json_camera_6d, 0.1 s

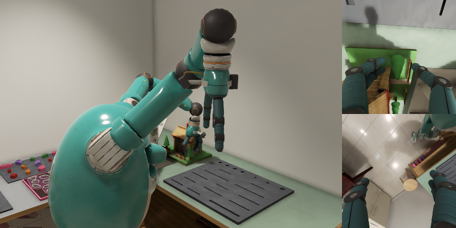R 100 42 792, 0 96 28, -1 -28 96, 126, tips 0 -75 146, 12 74 147, -12 74 147. L 108 195 1872, -9 94 34, -76 16 -63, 56, tips 0 36 146, 12 -37 147, -12 -37 147. Base. Camera 789, 0 -96 -28
{"right": {"position": [0.100, 0.042, 0.792], "rotation": [-1.000, 0.006, -0.007, -0.008, -0.284, 0.959], "gripper": 0.126, "thumb": [0.000, -0.075, 0.146], "index": [0.012, 0.074, 0.147], "middle": [-0.012, 0.074, 0.147]}, "left": {"position": [0.108, 0.195, 1.872], "rotation": [0.640, 0.313, -0.702, -0.764, 0.157, -0.626], "gripper": 0.056, "thumb": [0.000, 0.036, 0.146], "index": [0.012, -0.037, 0.147], "middle": [-0.012, -0.037, 0.147]}, "base": [0.000, 0.000, 0.000]}

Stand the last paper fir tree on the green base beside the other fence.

{"right": {"position": [0.100, 0.042, 0.793], "rotation": [-1.000, 0.006, -0.007, -0.008, -0.284, 0.959], "gripper": 0.126, "thumb": [0.000, -0.075, 0.146], "index": [0.012, 0.074, 0.147], "middle": [-0.012, 0.074, 0.147]}, "left": {"position": [0.108, 0.195, 1.872], "rotation": [0.640, 0.313, -0.702, -0.764, 0.157, -0.626], "gripper": 0.075, "thumb": [0.000, 0.046, 0.146], "index": [0.012, -0.046, 0.146], "middle": [-0.012, -0.046, 0.146]}, "base": [0.000, 0.000, 0.000]}
